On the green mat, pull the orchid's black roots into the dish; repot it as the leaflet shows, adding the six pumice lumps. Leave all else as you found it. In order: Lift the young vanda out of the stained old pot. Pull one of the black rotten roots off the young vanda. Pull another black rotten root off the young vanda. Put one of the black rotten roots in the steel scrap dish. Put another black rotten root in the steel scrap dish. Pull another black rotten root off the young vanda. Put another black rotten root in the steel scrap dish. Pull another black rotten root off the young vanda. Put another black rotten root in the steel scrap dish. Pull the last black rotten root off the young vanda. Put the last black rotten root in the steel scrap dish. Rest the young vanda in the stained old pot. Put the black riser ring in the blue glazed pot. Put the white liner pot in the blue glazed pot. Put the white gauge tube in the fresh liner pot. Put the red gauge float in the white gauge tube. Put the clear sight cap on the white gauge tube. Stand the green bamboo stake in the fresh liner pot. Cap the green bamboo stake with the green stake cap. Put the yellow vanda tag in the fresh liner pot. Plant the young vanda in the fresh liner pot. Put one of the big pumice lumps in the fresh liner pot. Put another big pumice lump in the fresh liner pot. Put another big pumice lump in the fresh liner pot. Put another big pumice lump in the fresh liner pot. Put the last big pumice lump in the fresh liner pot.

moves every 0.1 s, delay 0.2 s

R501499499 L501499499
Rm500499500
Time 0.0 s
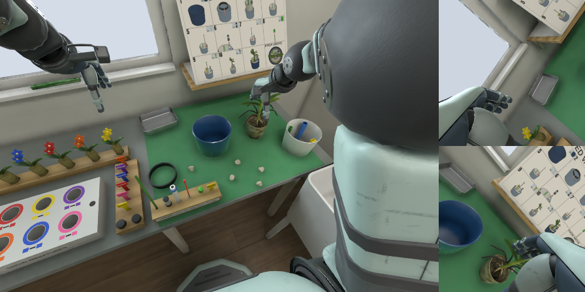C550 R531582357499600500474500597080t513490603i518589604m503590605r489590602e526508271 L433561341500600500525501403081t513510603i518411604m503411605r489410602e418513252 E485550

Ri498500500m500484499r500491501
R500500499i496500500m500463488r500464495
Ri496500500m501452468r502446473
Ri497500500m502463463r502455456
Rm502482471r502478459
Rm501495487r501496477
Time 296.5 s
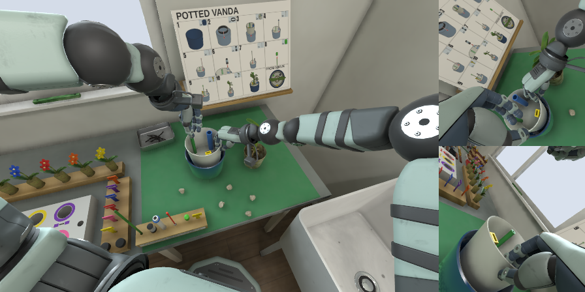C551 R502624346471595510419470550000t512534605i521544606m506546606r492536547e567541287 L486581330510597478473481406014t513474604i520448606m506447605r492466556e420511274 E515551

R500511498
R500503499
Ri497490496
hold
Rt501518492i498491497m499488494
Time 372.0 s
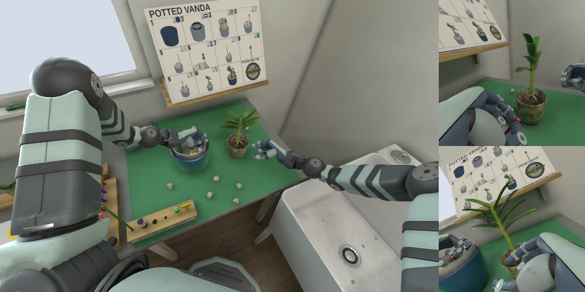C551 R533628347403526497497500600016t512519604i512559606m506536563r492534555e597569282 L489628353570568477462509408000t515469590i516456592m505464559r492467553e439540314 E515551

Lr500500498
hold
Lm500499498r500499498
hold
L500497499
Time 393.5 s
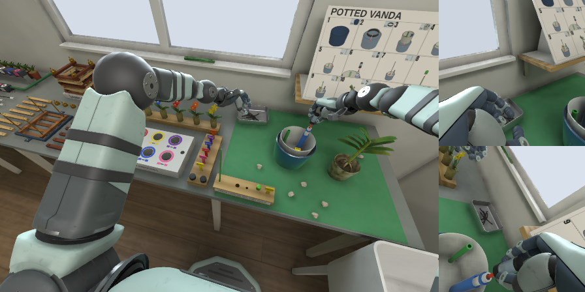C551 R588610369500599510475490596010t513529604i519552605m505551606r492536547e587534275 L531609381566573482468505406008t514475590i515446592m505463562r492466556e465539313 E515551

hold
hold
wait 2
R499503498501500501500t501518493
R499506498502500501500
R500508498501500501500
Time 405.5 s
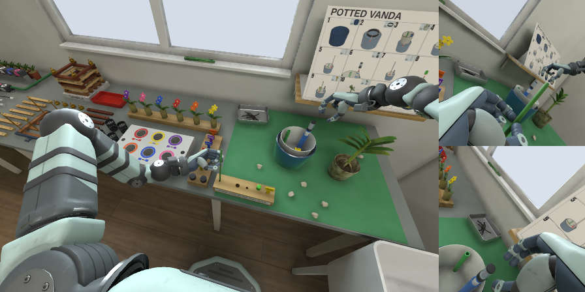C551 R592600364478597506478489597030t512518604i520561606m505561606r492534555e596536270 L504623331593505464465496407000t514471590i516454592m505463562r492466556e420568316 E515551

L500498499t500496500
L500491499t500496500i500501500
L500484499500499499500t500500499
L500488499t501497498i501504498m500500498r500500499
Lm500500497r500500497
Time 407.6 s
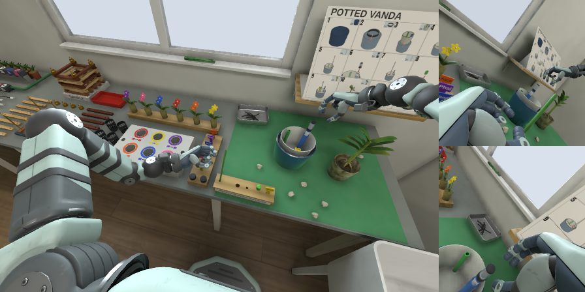C551 R592600365478597506478489597030t512518604i520561606m505561606r492534555e596536270 L497623334593505464465497407009t515476591i515445591m505463562r492466556e415567314 E515551

hold
L502499498
L509499497500500503500
L517499495500500506500
L519499494500500505500
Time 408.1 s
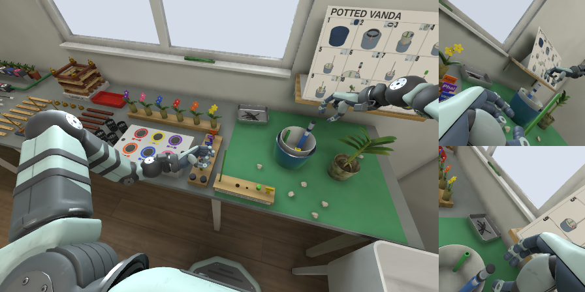C551 R592600365478597506478489597030t512518604i520561606m505561606r492534555e596536270 L497623334593505464465497407009t515476591i515445591m505463562r492466556e416566314 E515551

L517500494500499503500
L514501495
L510500495
L505500496
hold
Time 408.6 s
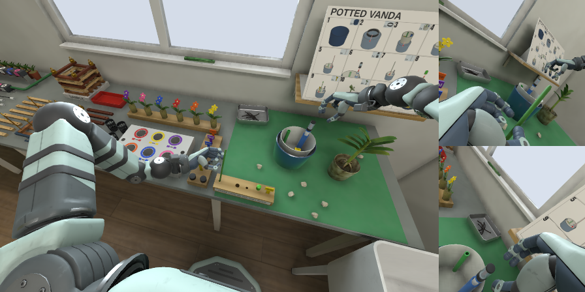C551 R592600365478597506478489597030t512518604i520561606m505561606r492534555e596536270 L506624331593511465465494406009t515476591i515445591m505463562r492466556e421564317 E515551

L500499499
hold
Lt500498500i500502500
Lt500495500i501505500
hold
Li501505500
Li500505500
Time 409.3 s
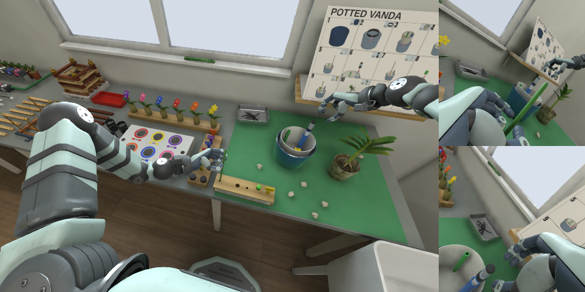C551 R592600365478597506478489597030t512518604i520561606m505561606r492534555e596536270 L507624331593511465465494406005t515473591i515448592m505463562r492466556e422564317 E515551

Li500505500
Lt500498500i500505500
Lt500497500i501505500
Lt500500499i500501499
Lt500497498i500502498m500500499r500500498
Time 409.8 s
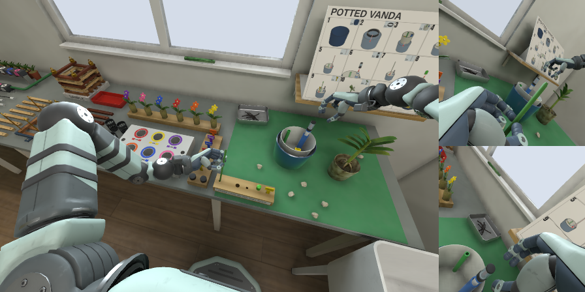C551 R592600365478597506478489597030t512518604i520561606m505561606r492534555e596536270 L507624331593511465465494406000t515471591i516454592m505463562r492466556e422564317 E515551

L500498499i500503497m500500497
L501491499t501496498i501504498r500500497
L501485499m500500497
L501488499m500500497r500500498
Lr500500498
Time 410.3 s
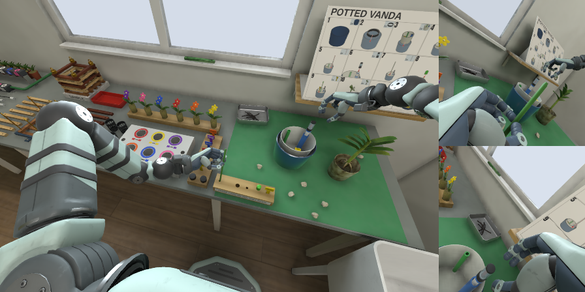C551 R592600365478597506478489597030t512518604i520561606m505561606r492534555e596536270 L507621331593511465465494406000t515470590i516455591m505463560r492466553e421561316 E515551

Lm500500497r500500498
hold
R501500498 L500497499r500499498
R511504497 L503486501
R521508496 L509475504
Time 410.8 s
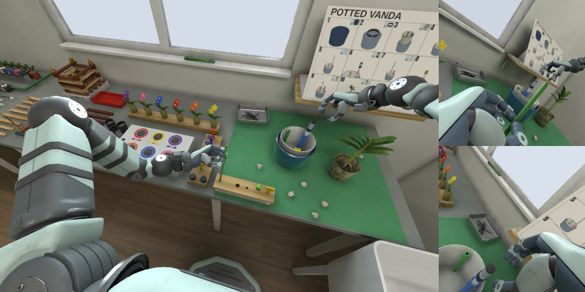C551 R592600365478597506478489597030t512518604i520561606m505561606r492534555e596536270 L508619331593511465465494406000t515470590i516455591m505463556r492466551e421560316 E515551

R525510496 L522472511501497500500
R523510496 L533474518501495499500
R514506497 L537477522501495499500
R504501499 L537478523501494499500
L536477523501494499500
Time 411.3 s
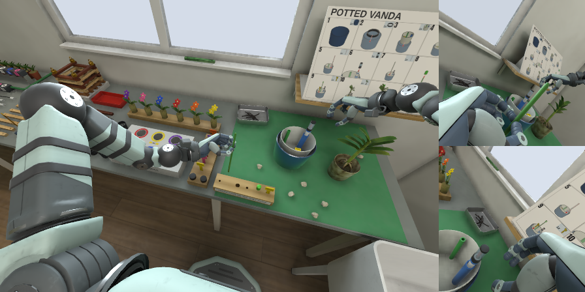C551 R603605363478597506478489597030t512518604i520561606m505561606r492534555e600542270 L518607338595511469470496405000t515470590i516456591m505463556r492465549e429550316 E515551

L536478523500494499500
L538480523500494499500
L539483524501494498500
L540486525501493498500
L540488525501493499500
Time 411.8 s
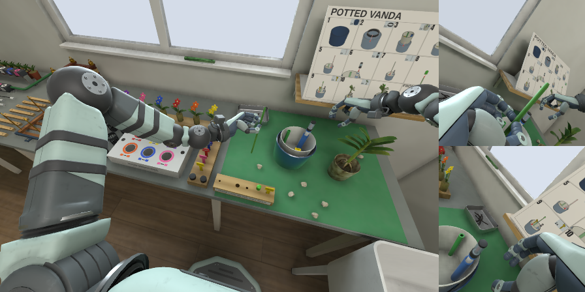C551 R603605363478597506478489597030t512518604i520561606m505561606r492534555e600542270 L540595352598508480480497402000t515470590i516456591m505463556r492465549e445546318 E515551

L540490525501493499500
L540491525501494499500
L540492525501494499500
L538495524501493499500
L530502519501495499500
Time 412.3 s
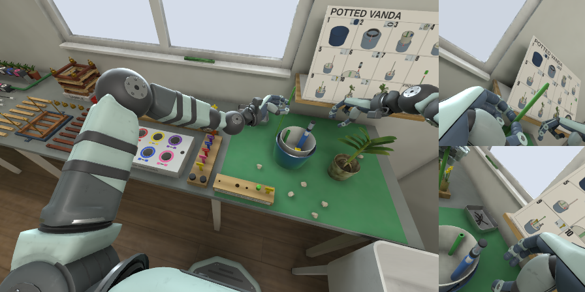C551 R603605363478597506478489597030t512518604i520561606m505561606r492534555e600542270 L563589366600505491491500400000t515470590i516456591m505463556r492465549e464550318 E515551

L519508512500497500500
L508507506500498500500
hold
hold
hold
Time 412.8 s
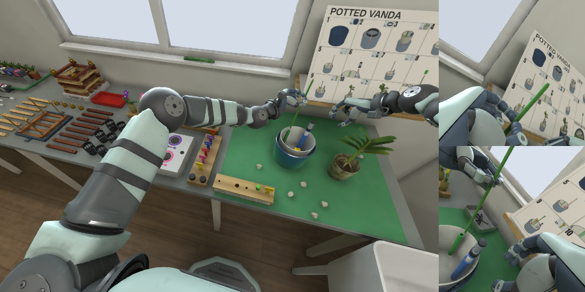C551 R603605363478597506478489597030t512518604i520561606m505561606r492534555e600541270 L575591374600504498498500400000t515470590i516456591m505463556r492465549e473557318 E515551

hold
hold
R498499499 L498500499
R497499499 L497499499
L497499499
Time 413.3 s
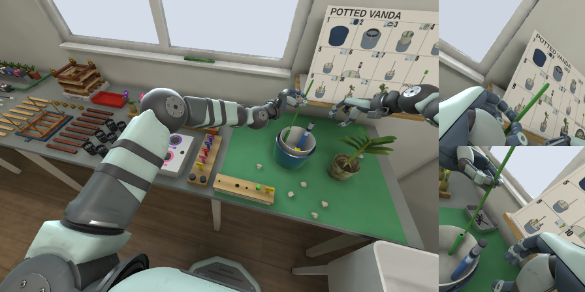C551 R603605363478597506478489597030t512518604i520561606m505561606r492534555e600542270 L575591374600504498498500400000t515470590i516456591m505463556r492465549e473557318 E515551

hold
hold
L498502497
L498505495
L497506496
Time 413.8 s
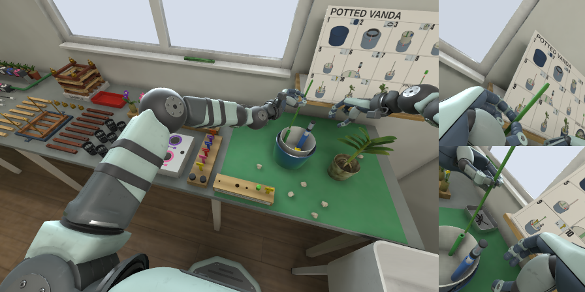C551 R603605363478597506478489597030t512518604i520561606m505561606r492534555e600541270 L574591374600504498498500400000t515470590i516456591m505463556r492465549e473557318 E515551

L498506497
L498506498
L499505499
L499502499
hold
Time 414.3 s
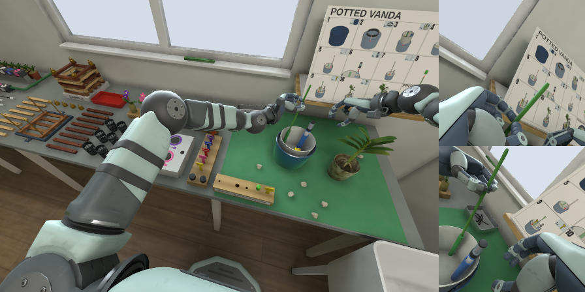C551 R603605363478597506478489597030t512518604i520561606m505561606r492534555e600541270 L574595373600504498498500400000t515470590i516456591m505463556r492465549e473559318 E515551

hold
hold
hold
L498498499
hold
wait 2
